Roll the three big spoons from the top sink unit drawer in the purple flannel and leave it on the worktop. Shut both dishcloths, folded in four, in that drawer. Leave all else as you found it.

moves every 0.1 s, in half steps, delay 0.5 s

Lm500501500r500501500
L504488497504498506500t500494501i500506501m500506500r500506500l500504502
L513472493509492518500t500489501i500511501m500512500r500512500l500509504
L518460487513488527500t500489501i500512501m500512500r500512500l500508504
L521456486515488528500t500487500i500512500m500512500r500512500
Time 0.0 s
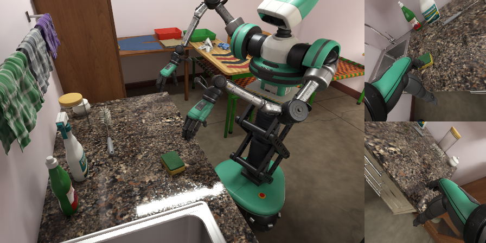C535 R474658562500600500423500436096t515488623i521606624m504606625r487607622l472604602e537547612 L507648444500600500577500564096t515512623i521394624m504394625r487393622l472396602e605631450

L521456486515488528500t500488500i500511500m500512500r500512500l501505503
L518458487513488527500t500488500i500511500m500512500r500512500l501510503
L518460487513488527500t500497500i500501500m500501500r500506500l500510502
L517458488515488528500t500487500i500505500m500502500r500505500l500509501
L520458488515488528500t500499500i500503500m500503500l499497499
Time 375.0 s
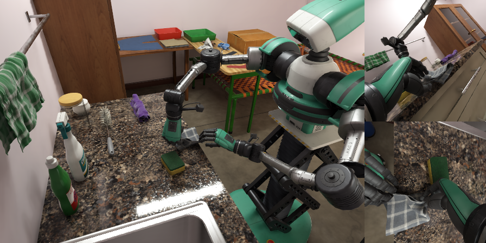C535 R491663445515585551477553418000t513558619i522552626m505539621r487547621l472549609e527600514 L519666448426557536551582475028t515474625i521432625m504432625r487432621l472429609e599627352

L492506503e490496506
L494506504
hold
hold
hold
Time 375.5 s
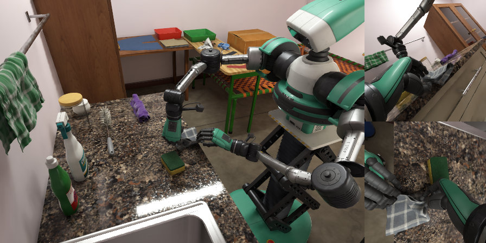C535 R491663445515585551477553418000t513558619i522552626m505539621r487547621l472549609e527600514 L516666450426557536552582475028t515474625i521432625m504432625r487432621l472429609e597627354

Lt500497500i500501500m500502500r500501500l500502500
Lt500495500i500504500m500505500r500504500l500505500
Lt500495500m500505500
Lt500495500i500504500m500505500r500504500l500505500
Lt500495500i500504500m500505500r500504500l500505500
Lt500495500i500504500m500505500r500504500l500505500
Lt500495500i500504500m500505500r500504500l500505500
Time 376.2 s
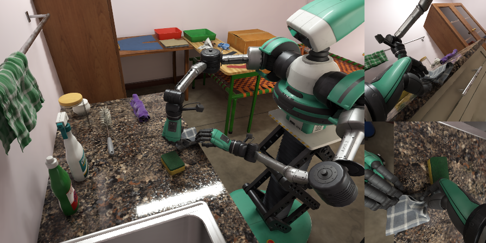C535 R491663445515585551477553418000t513558619i522552626m505539621r487547621l472549609e527600514 L515667450426557536551582475027t515474625i521432625m504432625r487432621l472429609e595627355

Lt500495500i500504500m500505500r500504500l500505500
Lt500495500i500504500m500505500r500504500l500505500
Lt500495500i500504500m500505500r500504500l500505500
Lt499495500i500504500m500506500r500504500l500505500
Lt499494499i500505500m500506499r500504500l500505500
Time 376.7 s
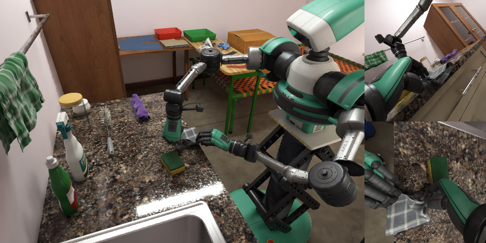C535 R491663445515585551477553418000t513558619i522552626m505539621r487547621l472549609e527600514 L515667450426557536551582475014t515467625i521437625m504439625r487437621l472436609e595627355

Lt500493499i500505500m500507499r500504500l501505500
Li500506500r500505500l501505500
Lt500497499i500507499m500503499r500505500
Li500508498r500505500
Lt501482494i499510496m501508496r500504500
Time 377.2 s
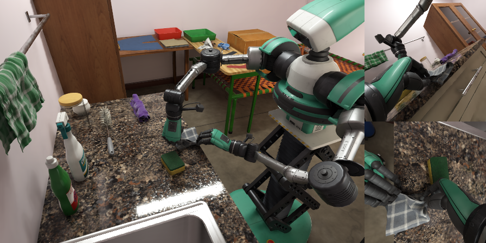C535 R491663445515585551477553418000t513558619i522552626m505539621r487547621l472549609e527600514 L515667450426557536551582475000t515460625i521443625m504446626r487444621l472445609e595627355

Lt503467486i498515493m501512494
Lt506455476i497522489m502515492
hold
Li496523489
Lt505460477i497524488
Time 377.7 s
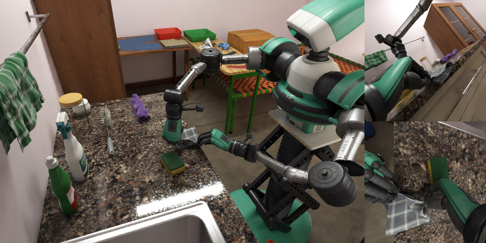C535 R491663445515585551477553418000t513558619i522552626m505539621r487547621l472549609e527600514 L515667450426557536551582475000t515462626i522448626m503448627r487451621l473451609e595627355

hold
hold
hold
hold
hold
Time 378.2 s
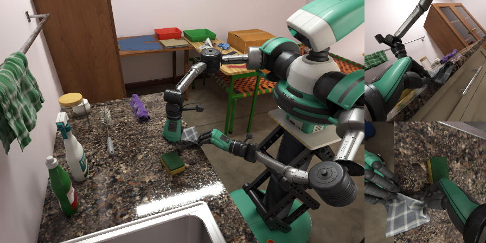C535 R491663445515585551477553418000t513558619i522552626m505539621r487547621l472549609e527600514 L515667450426557536551582475000t515457625i522446627m502451626r487453621l473451609e595627355

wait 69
R497490505496496503500 L497488510493500496500
R496480512492492503500 L493478519487498494500
R495474518488490501500 L490472524485496495500
R495474518488490501500 L492472525485496495500
R495474515489490504500 L491474522485496495500
R495476513489490504500 L492472521485496495500
R495478515490490502500 L492474521485496495500
R493478519491490500500 L491476522485496495500e464466522
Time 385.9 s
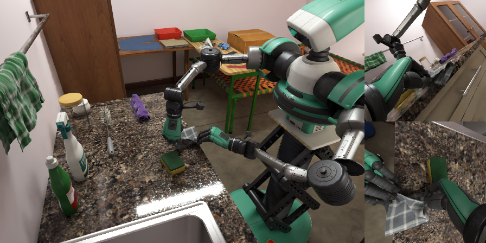C535 R491662446513586550478551417000t513558619i522552626m505539621r487547621l472549609e527599517 L515666451427559534553581473000t515457625i522446626m502451626r487453621l473451609e593625356

R492480521491490500500 L491478527485498495500
R492480521491492500500 L491478527482498495500
R494482521491492500500 L489478526482498495500
R494482521491492500500 L489478526485498495500
R492482521491490500500 L489478526485498495500
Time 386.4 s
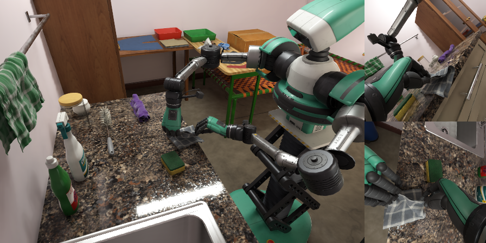C535 R489655450506591541485541410000t513558619i522552626m505539621r487547621l472549609e528598525 L512659457429567521558573463000t515456625i522446627m502451626r487453621l473451609e586620360

R492482521491490500500 L489478526485498495500
R491484522493492501500 L489478526484498496500e473466536
R493486523493492501500 L491478527484498496500e474466538
R492488525494492499500 L490482529485498495500e476468539
R491492527494494499500 L489488530485498495500
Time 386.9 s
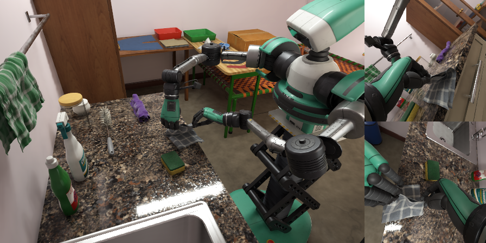C535 R487650456502594533493534406000t513558619i522552626m505539621r487547621l472549609e530598532 L510653464432573509562564454000t515456625i522446627m502451626r487453621l473451609e577612367

R489494526494494499500 L487490529486498497500
R489494526494494499500 L489490530486498497500
R491494527494494499500 L488490532486498497500
R491494527493494501500 L488492532487498495500
R491494527494492499500 L488492532487498495500
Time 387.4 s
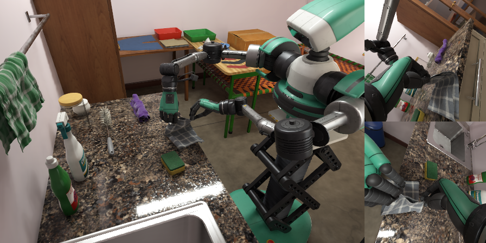C535 R484647461499596527500527404000t513558619i522552626m505539621r487547621l472549609e532598538 L507648470435576497565554447000t515456625i522446627m502451626r487453621l473451609e571604376

R490494524494494499500 L490492529486500497500
R495496515496496500500 L494494517
L497498505
R501498498 L500500500500498500500
L501500498
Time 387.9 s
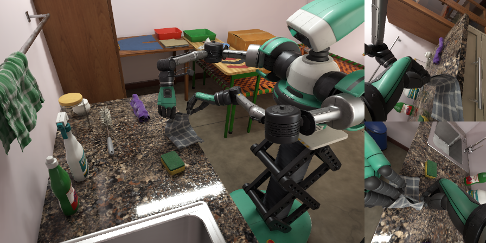C535 R482645468499598521505521402000t513558619i522551626m505539621r487547621l472549609e534599543 L504646477437577487568546442000t515456625i522446627m502451626r487453621l473451609e566600388

hold
R501500498 L501500498
R504504491504500500500e494490490 L505504489506502501500
R509508482509500500500 L508508479514504503500
R511510474511500501500 L512510472518506505500
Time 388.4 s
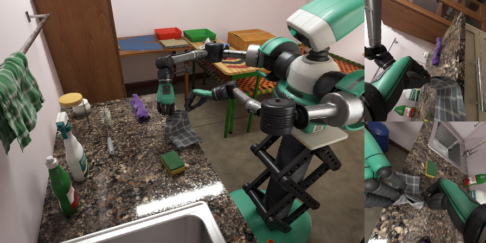C535 R481644472498598517509517402000t513558618i522551626m505539621r487547621l472549609e535600545 L502645482439577481569540439000t515456625i522446627m502451626r487453621l473451609e565598394

R511510474511500501500 L512508472518504505500
R513510475511500501500 L511510474519504503500
R511510479511500501500 L510510476519504503500
R512510477509500500500 L512512477518504505500
R511512479509500500500 L512514477518504505500
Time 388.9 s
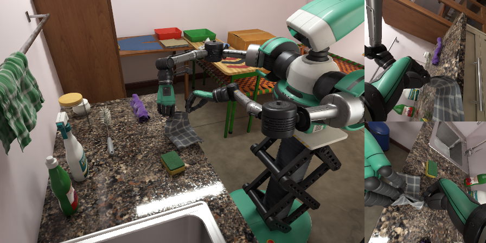C535 R481645470498598519509519402000t513558618i522551625m505539621r487547621l472549609e534598543 L503646481438577483568542440000t515456625i522446627m502451626r487453621l473451609e565600390

R511514479511500501500 L509516478516504504500
R510516480510500503500 L509518478514504503500
R511516479510500503500 L511518479513504505500
R512516481511500501500 L510518480513504505500
R512516481509500500500 L510518480514504503500
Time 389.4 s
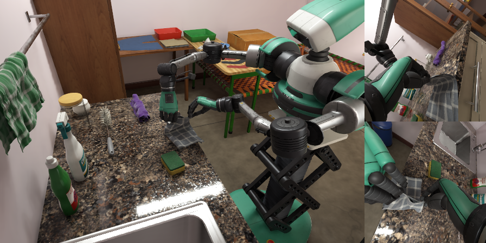C535 R484648464498596530509530405000t513558618i522551625m505539621r487547621l472549609e531598537 L506649474435576501564555446000t515456625i522446627m502451626r487453621l473451609e570607378

R510516480508500502500 L510518480514504503500
R510518480511500501500 L510518480514504503500e526522475
R510518480511500501500 L510518480513504505500e527522478
R509518482511500501500 L508520479513504505500
R509518482510500503500 L507520481515504505500
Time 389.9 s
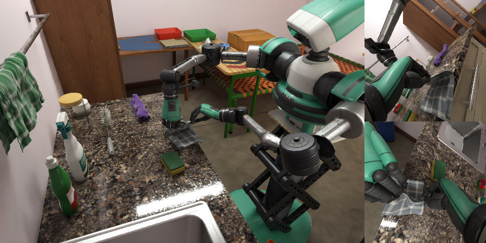C535 R487652459497592539508539408000t513558618i522551625m505539621r487547621l472549609e529598531 L508653469433573513560564452000t515456625i522446627m502451626r487453621l473451609e576614369

R509518482511502501500 L508522484516504504500
R509518482511504501500 L508522484514506503500
R510520480511502501500 L508522484513506505500
R509520482511502501500 L508524484515504505500
R508520484511502501500 L508524484515504505500
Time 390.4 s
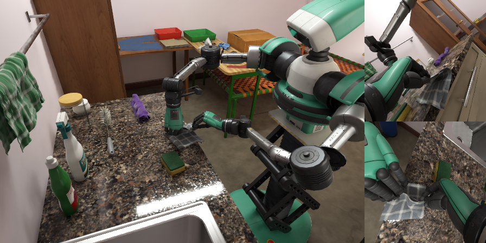C535 R489657454496588547508547412000t513558618i522551625m505539621r487547621l472549609e528599524 L510658464431568525556572458000t515456625i522446627m502451626r487453621l473451609e584621363

R508518484508502502500 L510522485513506505500
R505510489505502503500 L505514489
R502502496
R499498502500500500500 L499500502502500501500
hold
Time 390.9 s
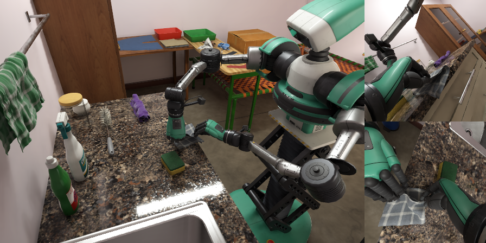C535 R492662449497583555506556417000t513558618i522551625m505539621r487547621l472549609e527600515 L512664460430562536552579466000t515456625i522446627m502451626r487453621l473451609e592630359

hold
hold
R502502496 L504498497
R504502493 L504500496
R504502491e501494494 L505500494
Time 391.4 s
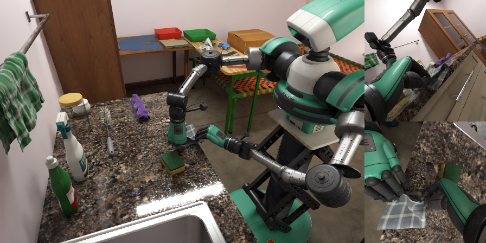C535 R493664447497581559504559420000t513558618i522551625m505539621r487547621l472549609e527601512 L513667458430558542549582470000t515456625i522446627m502451626r487453621l473451609e596633358

R504502491 L505500494
R504502491 L505500494
R505504494 L503502495
R502502496 L502500496
hold
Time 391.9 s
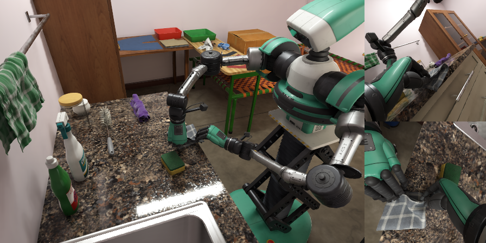C535 R493665446497581559505559419000t513558618i522551625m505539621r487547621l472549609e527601511 L514667458430557542549582470000t515456625i522446627m502451626r487453621l473451609e597633358

hold
hold
Rt506517489i497482491m500500499r500502500l500502500 Lt504466481i498522490m502510494r500498500l499498500
Rt504499498i499495496m499509502r500508501l498509501 Lt502485492i499508496m501500497r500491501l499492501
Rt502478505i499509500m498521505r499515501l499515501 Lt500507499i500494499m501488500r499485501l499486501
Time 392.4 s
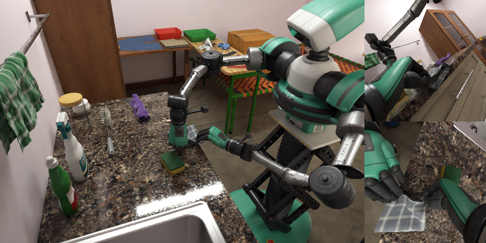C535 R494666445497581559505559419000t513558618i522551625m505539621r487547621l472549609e527601509 L515667456430557542549582470000t515456625i522446627m502451626r487453621l473451609e598633357

Rt502474506i499515501m499520505r499519501l500516500 Lt500516500i500487500m502489499r500487500l500484500
Rt501465508i499516501m499518505r500512500 Lt500519501i500489499m502485500r501492499l501491500
Rt502459509i499515501r501506499l501506499 Li500492499r501493499l501493499
Rt499467506i498509500 Lt500505500i500499499m501495500r500495500
Rt499494501i499500500m500509502
Rt499506500 Lt500499500m500501500
Rt499509499i500501500m500501501r500499500l500498500 Lt500499500
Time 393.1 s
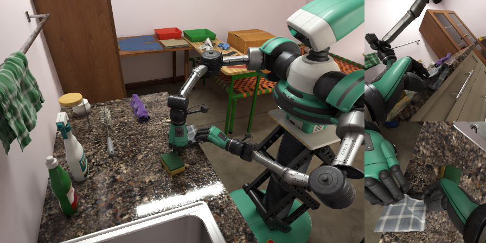C535 R494666445497581559505559419000t514557616i522555624m505542617r487560622l471562610e527601509 L515667456430557542549582470003t515460623i521441626m503443625r487441622l472439610e598633357

Rt500511498i500499500m500496500r500495500l500494500
Rt501513497i500497499m501494499
Rt501512497i500495499r500496500
Rt501506498r500497500
Rt500500501i500499500m500499500l500499500
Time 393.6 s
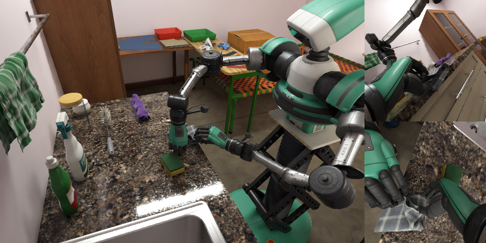C535 R494665445497581559505559419026t515524625i521567625m504565625r488566621l472568609e527601509 L515667456430557542549582470023t515473624i521434625m504435625r487434621l473432609e598633357

Rt499496501i500501500r500498500l500499500
R502498496t499495502 L504500497t500502500i500498500m500498500r500498500l500498500
R504494488t500495501i500502501m500503501r500502500l500502500 L513498491e505492489
R503488481t500493502i500502501m500507501r500507500l500506500 L523496485t500502500i500498500m500497500r500498500l500498500
R504484479t500493501i500502501m500509501r500509500l500508500 L527494482
R503482481 L529494483t500501500r500499500l500499500
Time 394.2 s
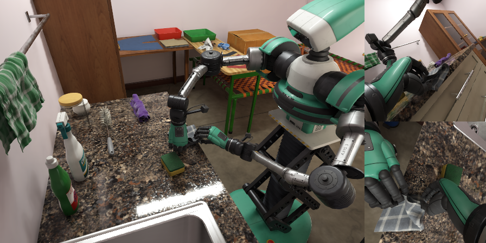C535 R494666445497581559505559419008t516538622i521564624m505559624r488560621l472562609e527601509 L515667456430557542549582470023t515472624i521434625m504435625r487434621l473432609e598633357

R504480484t500497500 L527492482
R505478487t500497500i500502500m500502500r500503500l500503500 L525492481t500504500i500497500m500497500r500496500l500496500
R503478490497502501500t500495500i500504500m500504500r500504500l500505500 L522490482498498499500r500497500
R500476496496506500500 L519486480499498497500t500503500
R501476503491510500500 L515482479499496497500
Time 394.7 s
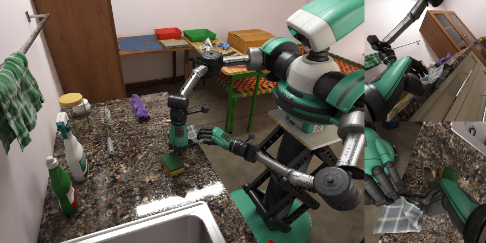C535 R494664441497581559505559420021t515530624i521566625m504564625r488564621l472566609e527600507 L519667454430557542549582470027t515474624i521432625m504432625r487432622l473430609e600632354

R501474507488512501500r500501500 L512480477e515480483
R499474511488512501500 L512480477498496499500
R499474511488512501500 L510480476499496497500
R499474511487512500500 L512482477499494497500
R500474509487512500500 L512480477
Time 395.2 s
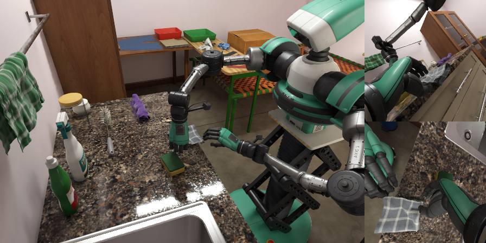C535 R495658438498582558503558418031t515524624i521570625m504570626r488571621l472573609e527598505 L525664448430558541550581470033t515478624i521429625m504429625r487428622l473426609e607629349

R502476510487512500500e501488534 L512480477499496497500
R502474510488512501500 L510480476499496497500
R499474511488512501500 L510480476499494497500
R498476508488512501500 L508482479
L505490489498498499500
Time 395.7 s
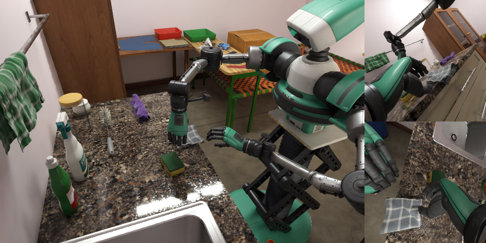C535 R495652440503587548493548413033t515522624i521571626m504571626r488572621l472574609e527597514 L528659442429560538553580472034t515478624i521429625m504429625r487428622l473426609e612624344

R501496503
hold
hold
R495490502490510497500t500499500i500501500m500501500r500501500l500501500 L491486482510496498500t500501500i500499500m500499500r500499500l500499500e507488495
R487478503480520495500 L483470462517494497500
